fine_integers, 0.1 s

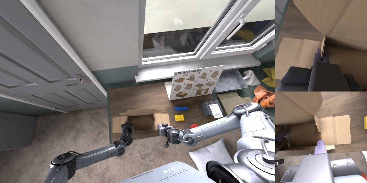R 204 -191 108, 37 12 -92, -14 -97 -19, 0. L 320 39 33, 61 -14 -78, -21 -98 1, 7. Base. Head -17 69. Camera 214 -16 964, 35 -10 -93, -29 -96 0
20365,-19077,10812,-29204,2594,-5420,0,31977,3888,3292,28738,-3077,10169,678,0,0,0,-2893,12008

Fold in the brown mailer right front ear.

17871,-19547,10711,-28463,2676,-3486,26,31536,4129,2506,28765,-3154,10143,44,-1,0,0,-2891,12007
